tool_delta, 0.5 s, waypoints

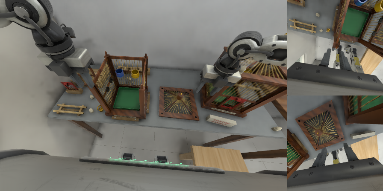R 283 348 269, 0 100 0, 96 0 -27, 54. L -207 256 231, 0 100 0, 100 0 -8, 28. Base. Head 4 55. Camera 550, 0 82 57, 100 0 0

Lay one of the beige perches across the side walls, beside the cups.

R500500499 L500436496500500467500 B500500500
